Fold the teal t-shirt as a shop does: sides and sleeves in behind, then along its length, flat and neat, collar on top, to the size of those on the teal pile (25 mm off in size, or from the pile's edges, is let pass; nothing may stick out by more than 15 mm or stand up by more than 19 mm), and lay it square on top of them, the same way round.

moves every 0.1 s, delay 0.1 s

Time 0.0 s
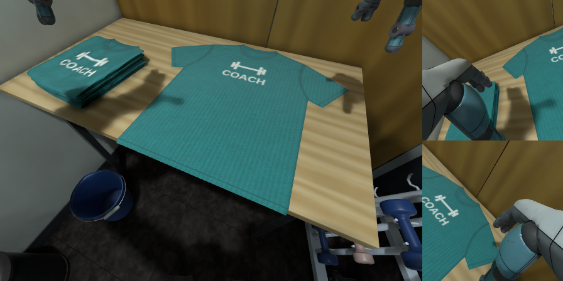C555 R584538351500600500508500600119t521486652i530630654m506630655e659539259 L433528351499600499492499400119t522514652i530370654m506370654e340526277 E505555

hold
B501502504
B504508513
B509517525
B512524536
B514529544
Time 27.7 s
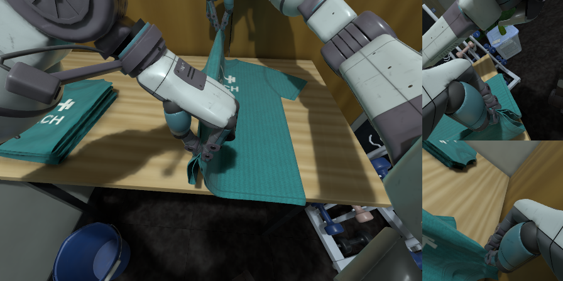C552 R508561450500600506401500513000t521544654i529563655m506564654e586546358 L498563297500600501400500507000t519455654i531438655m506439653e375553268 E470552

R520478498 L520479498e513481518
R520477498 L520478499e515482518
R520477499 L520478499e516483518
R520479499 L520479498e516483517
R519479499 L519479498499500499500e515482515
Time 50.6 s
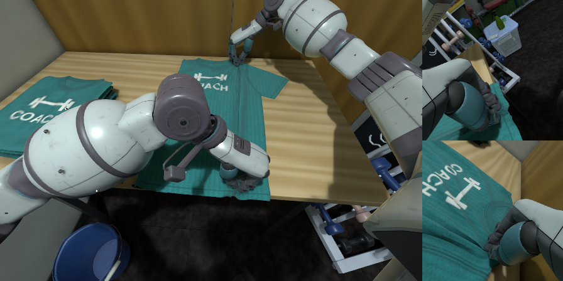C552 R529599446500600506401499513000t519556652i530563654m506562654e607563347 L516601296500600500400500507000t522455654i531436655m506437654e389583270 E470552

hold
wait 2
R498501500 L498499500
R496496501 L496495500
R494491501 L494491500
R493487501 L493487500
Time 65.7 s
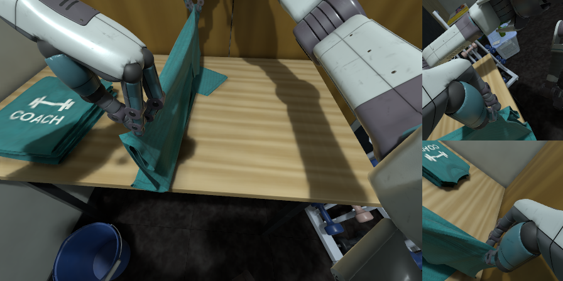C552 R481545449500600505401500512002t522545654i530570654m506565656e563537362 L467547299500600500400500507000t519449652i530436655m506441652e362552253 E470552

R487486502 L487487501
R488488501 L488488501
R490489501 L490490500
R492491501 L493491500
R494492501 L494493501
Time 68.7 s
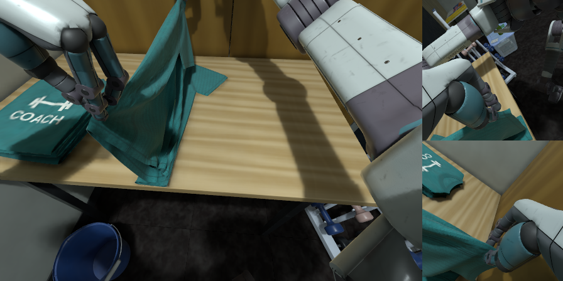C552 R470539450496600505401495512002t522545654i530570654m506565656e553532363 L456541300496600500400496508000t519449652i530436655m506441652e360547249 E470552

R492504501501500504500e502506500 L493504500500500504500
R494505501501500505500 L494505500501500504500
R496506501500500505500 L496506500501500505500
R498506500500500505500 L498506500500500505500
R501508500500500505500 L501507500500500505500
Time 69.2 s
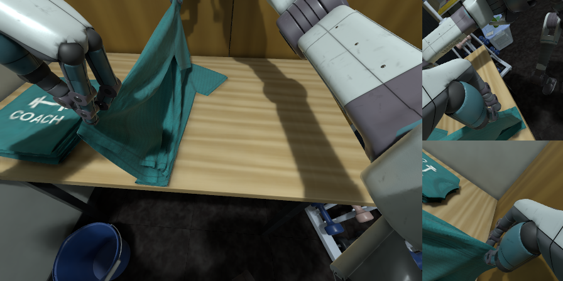C552 R466541450488599505401488512002t522545654i530570654m506565656e555536363 L452544300488599501401488508000t519449652i530436655m506441652e359546249 E470552

R505509500500500505500 L504508500501500504500
R509511499500500505500 L509510499501500504500
R512511499501500505500t501518494 L512511499500500505500
R513511499500500504500 L513510499500500504500e504495508
R513510499500500503500 L512509499500500503500
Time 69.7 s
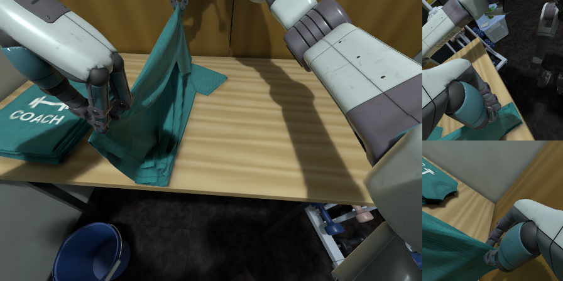C552 R470547450480598507403479512002t522545654i531570654m506565656e563545362 L456549300479598502402479508000t519449652i530436655m506441652e361545252 E470552

R512508499500500503500 L512509498500500503500
R513508499500500503500 L513508498501500503500
R514508499500500503500 L514508499501500503500
R514509499500500503500 L514508499500500502500
R513508499 L514508499500500502500
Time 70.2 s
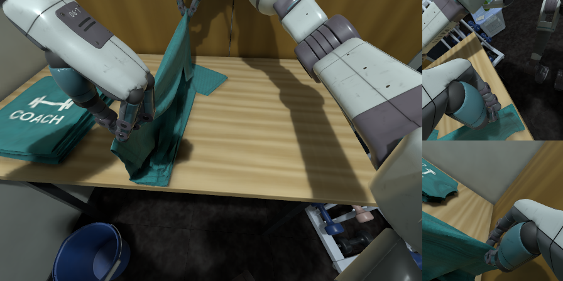C552 R477551449474596507404474512002t522545654i531570654m506565656e572551360 L463553299474596503404473508000t519449652i530436655m506441652e365544258 E470552

R513509499500500502500 L513509499
R512509499 L512509499500500501500
R512510499 L512509499
R511509499500499501500 L512510499500500501500
R511510499 L511510499
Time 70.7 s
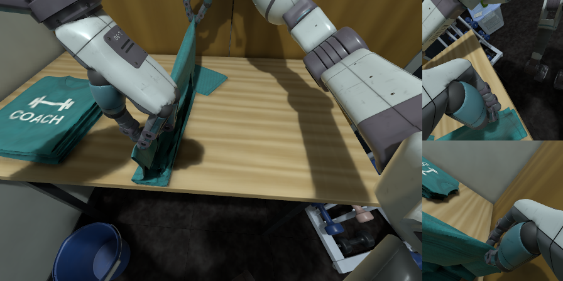C552 R483556449472596507405471512002t522545654i531570654m506565656e578556358 L470558299471596502405471507000t519449652i530436655m506441652e368545263 E470552

R511510500499500501500e512504496 L510509499
R511509500 L510509499500500501500
R511509499500500501500 L510510499
R510510499500500501500 L510509499
R509509499 L510509499501500500500
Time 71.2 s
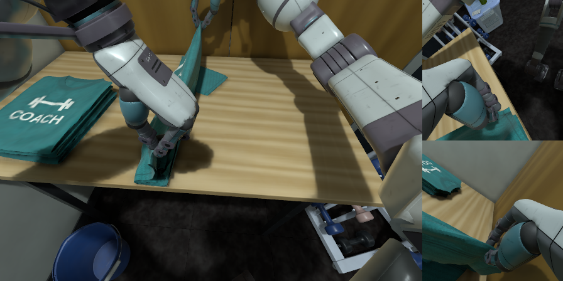C552 R489561448470595507406470512002t522545654i531570654m506565656e584559356 L475564298469595502405469507000t519449652i530436655m506441652e372547266 E470552

R508508499 L509508499
R508507499 L508508499500500500500
R508507500 L507507500
R507507500 L507507500
R507507500 L507507499
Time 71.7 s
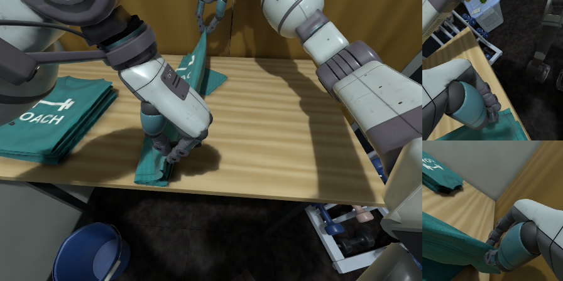C552 R493565448470595507406469512002t522545654i531570654m506565656e587561355 L479568298469595503405469507000t519449652i530436655m506441652e374549268 E470552

R506506499 L506506499
R505505499 L505505500
R504504500 L504504500
R503504500 L503504499
L502502499
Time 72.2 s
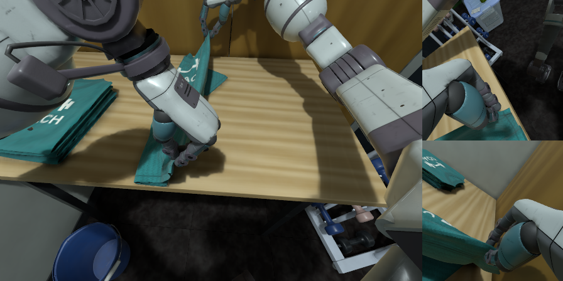C552 R496568448470595507406469512002t522545654i531570654m506565656e590562353 L483571298469595503405469507000t519449652i530436655m506441652e376551270 E470552

hold
hold
hold
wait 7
R503503500 L502503500
R505505500 L504505500
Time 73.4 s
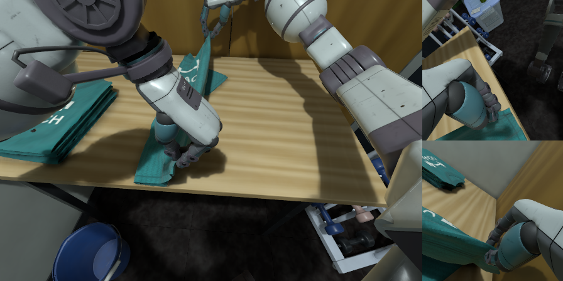C552 R497569448470595507406469512002t522545654i531570654m506565656e590563353 L483572298469595503405469507000t519449652i530436655m506441652e376551270 E470552

R507507500500500501500 L507507500
R508508499 L508508500
R509510499 L509510499
R510511499501500500500 L510510499499499500500
R511511499 L512511499
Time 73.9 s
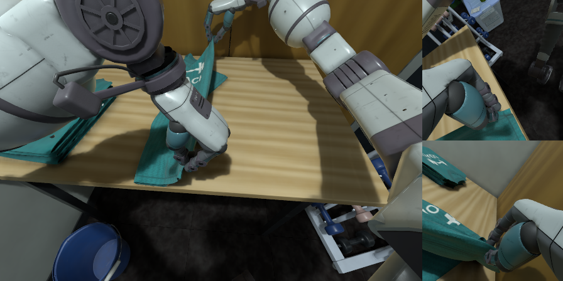C552 R501574447469595508406469512002t522545654i531570654m506565656e594566351 L488576298469595502405469507000t519449652i530436655m506441652e379554273 E470552

R512511500500500500500 L513512499
R513512500 L514512499
R514512499 L514512499e508504506
R514513498 L515512499
R514512499 L516513499
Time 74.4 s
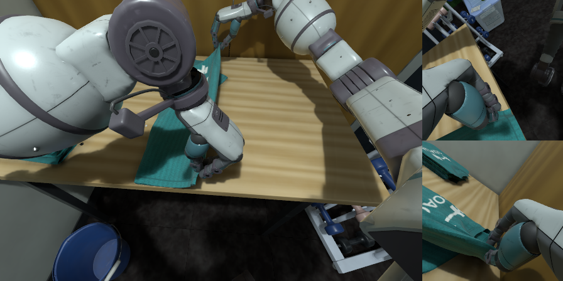C552 R509581447469595508406468512002t522545654i531570654m506565656e599568348 L495583297469595502405469507000t519449652i530436655m506441652e384557277 E470552

R515514499 L516513499
R515514499 L515513499
R514513499e511501495 L515512498
R514512499 L514512498
R514511499 L514512499
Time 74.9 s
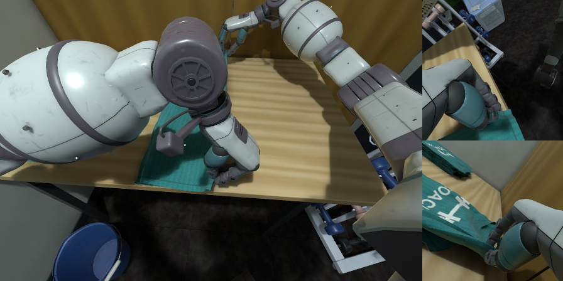C552 R516588446469595508406469512002t522545654i531570654m506565656e605570345 L504590296469595502405469507000t519449652i530436655m506441652e390561281 E470552

R513511499 L514511499
R512511499 L513510499
R512509499 L513509499
R511508499 L511507500
R510506499 L510506499
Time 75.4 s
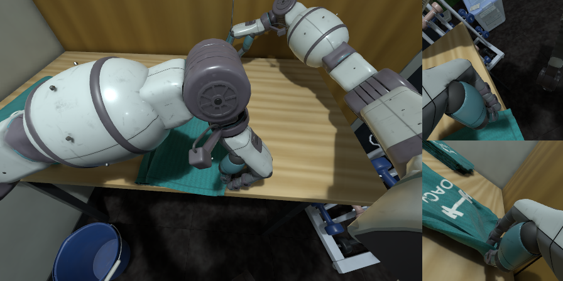C552 R523593446469595508406468512002t522545654i531570654m506565656e609572343 L511595296469595502405469507000t519449652i530436655m506441652e396564284 E470552

R508505500 L509505499
R506504500 L507504499
R504503500 L504502500
L501501500
hold
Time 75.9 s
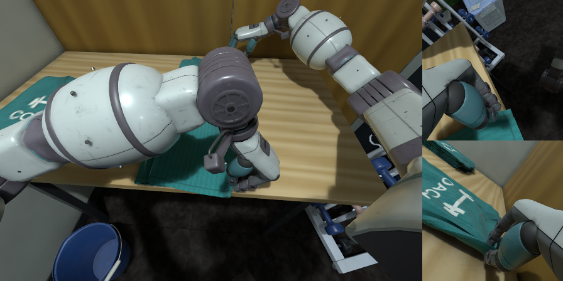C552 R526595446469595508406468512002t522545654i531570654m506565656e610572342 L514597296469595502405469507000t519449652i530436655m506441652e398565285 E470552

hold
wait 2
R502500499 L502500500
R504500499 L504500499
R506500500 L506500499
R507500500 L507500499
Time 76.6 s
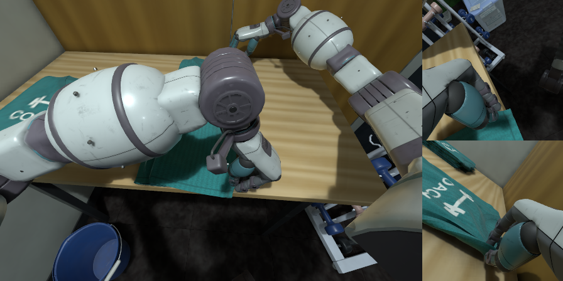C552 R527595446469595508406469512002t522545654i531570654m506565656e611572341 L515597296469595502405469507000t519449652i530436655m506441652e400566286 E470552

R508500499 L507500500
R509500499 L508500500
R510499499 L509500499
R510500499 L509500499
R509500499499500500500 L508500500
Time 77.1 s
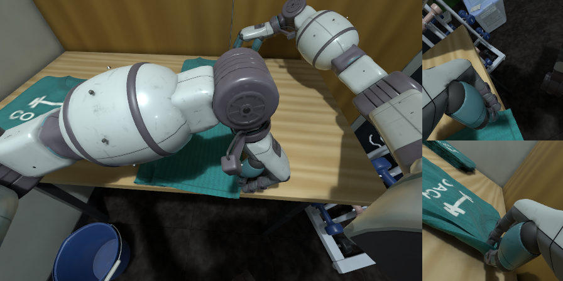C552 R532595445469595508406469512002t522545654i531570654m506565656e614571340 L520597295469595502405469507000t519449652i530436655m506441652e404565289 E470552

R508500500 L507500500500500499500
R506500500 L506500500
R505500500 L504500500
hold
hold
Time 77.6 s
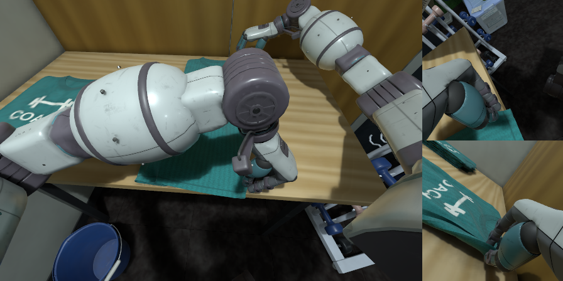C552 R535595445469595507406469512002t522545654i531570654m506565656e615571339 L522597295470595502405470507000t519449652i530436655m506441652e406566290 E470552

L500500499
hold
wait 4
Lt506472488i498523490m500504498
Lt504489495i499507496m500492501
Lt503514500i500483501m499475504
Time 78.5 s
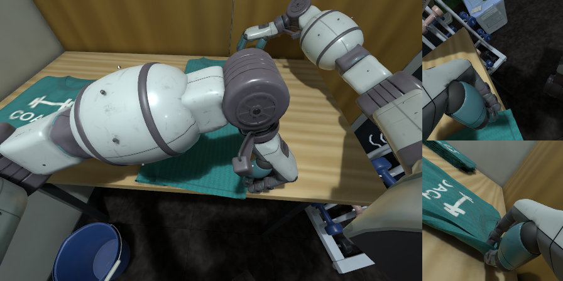C552 R535595445469595507406469512002t522545654i531570654m506565656e615571339 L523597295470595502405470507000t518449652i530435656m506439652e406566290 E470552

Lt503526502i500475500m499473503
Lt502528502i499475499m500480501
Lt500515501i500487499m501489500
Lm501495500
hold
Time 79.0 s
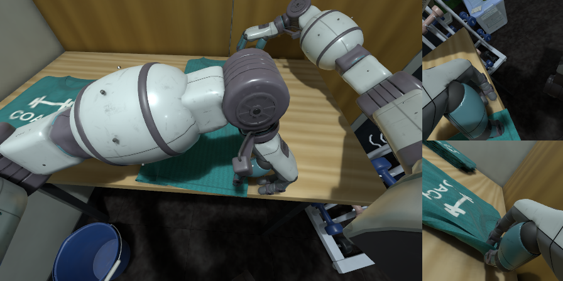C552 R535595445469595507406469512002t522545654i531570654m506565656e615571339 L523597295470595502405470507045t521475654i530409655m506410655e406566290 E470552

Lt500499500
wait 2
L500499500
hold
L501499500
L501499500
L501498500
